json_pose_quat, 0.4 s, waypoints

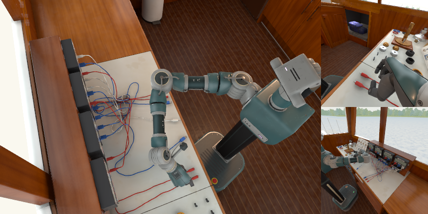R 435 -34 890, -45 10 -89, 16 99 2, 11, tips 17 29 106, 17 66 107, 7 43 74, -10 40 66, -22 40 59. Base. Camera 740 -7 1985, -35 -31 -89, -77 64 8
{"arm": {"position": [0.435, -0.034, 0.890], "rotation": [0.233, -0.077, -0.969, -0.031], "gripper": 0.011, "thumb": [0.017, 0.029, 0.106], "index": [0.017, 0.066, 0.107], "middle": [0.007, 0.043, 0.074], "ring": [-0.010, 0.040, 0.066], "little": [-0.022, 0.040, 0.059]}, "base": [0.000, 0.000, 0.000]}

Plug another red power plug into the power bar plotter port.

{"arm": {"position": [0.426, -0.022, 0.863], "rotation": [0.270, -0.118, -0.954, -0.052], "middle": [0.007, 0.044, 0.073]}}
